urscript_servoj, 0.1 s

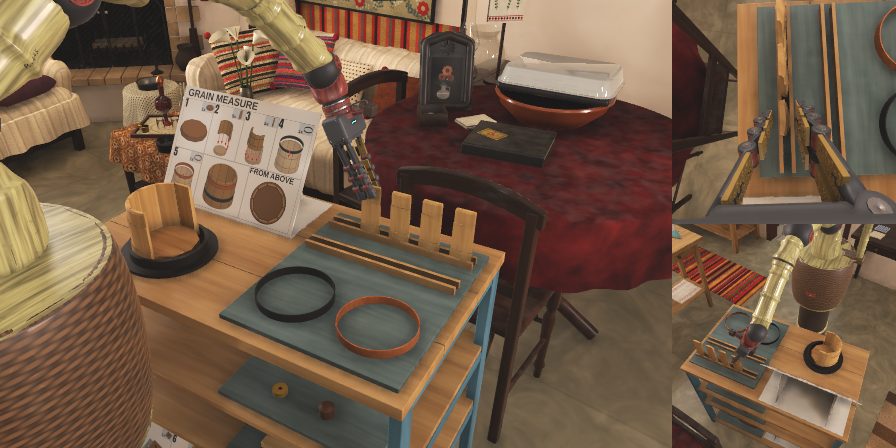R joints 3 56 24 52 -34 51 -72, 786 -161 139, 1 -44 -90, -100 -2 0, 30. Torso joints 405. Base. Camera -274 -741 766, 72 46 -51, 53 -85 -1
servoj([0.0540, 0.9722, 0.4208, 0.9132, -0.5955, 0.8866, -1.2487])
rq_move(196)
set_torso([0.405])
set_base([0.000, 0.000, 0.0000])

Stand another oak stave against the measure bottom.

servoj([0.0541, 0.9746, 0.4227, 0.9125, -0.5972, 0.8805, -1.2459])
rq_move(216)
